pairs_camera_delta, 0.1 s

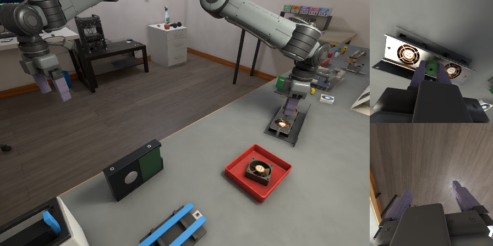R -418 -98 609, -1 79 61, -88 -30 38, 94. L 381 -49 695, -1 80 61, 39 -56 73, 29. Base. Camera 439, 1 -80 -61

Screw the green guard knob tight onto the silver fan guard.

R: position x=+0 y=+0 z=-1 | L: position x=+0 y=+0 z=-1 rotation rx=-0.1 ry=+6.8 rz=+5.2 grip=-14 | base forward=+0 left=+0 turn_left=+0.0
